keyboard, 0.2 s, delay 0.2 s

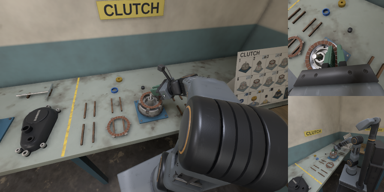R 56 421 447, -66 60 45, 52 -7 85, 10. Base. Head -23 46. Camera 521, 0 72 70, 100 0 0

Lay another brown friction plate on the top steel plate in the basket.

> a1 f6 s1 x10
